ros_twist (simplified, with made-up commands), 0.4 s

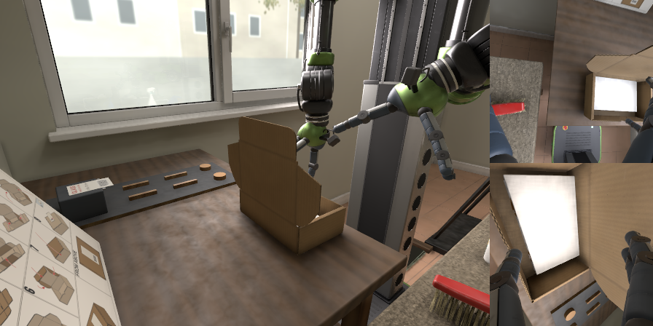R 444 23 143, 55 -1 -83, 83 -2 55, 126, tips 0 -76 145, 12 75 147, -12 74 147. L 469 256 264, 56 -13 -82, -2 -99 15, 126, tips 0 103 127, 12 -103 129, -12 -103 129. Base. Camera 926 488 410, -54 -77 -34, -82 57 -2

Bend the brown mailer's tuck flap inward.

right_twist: {linear: {x: 0.005, y: 0.000, z: 0.169}, angular: {x: -0.01, y: -0.58, z: 0.00}}
right_gripper: {position: 0.103}
right_thumb: {thumb_x: 0.000, thumb_y: 0.040, thumb_z: 0.000}
right_index: {index_x: 0.000, index_y: -0.042, index_z: 0.000}
right_middle: {middle_x: 0.000, middle_y: -0.038, middle_z: 0.000}
left_twist: {linear: {x: -0.001, y: 0.003, z: -0.148}, angular: {x: 0.01, y: 0.16, z: -0.02}}
left_gripper: {position: 0.126}
left_thumb: {thumb_x: 0.000, thumb_y: -0.038, thumb_z: 0.026}
left_index: {index_x: 0.000, index_y: 0.041, index_z: 0.024}
left_middle: {middle_x: 0.000, middle_y: 0.040, middle_z: 0.025}
cmd_vel: {linear: {x: 0.000, y: 0.000}, angular: {z: 0.000}}
